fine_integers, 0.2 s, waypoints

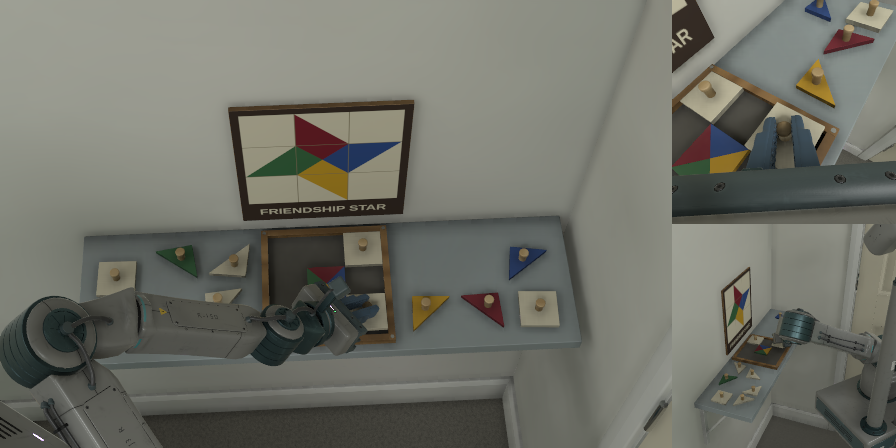R 558 145 50, 78 -18 -61, -23 -97 -1, 14. Camera -99 -293 1641, 41 31 -86, 61 -79 0
55779,14525,4985,27114,-3200,13460,1415

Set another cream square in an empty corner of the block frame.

55655,14640,4705,27133,-3187,13435,733
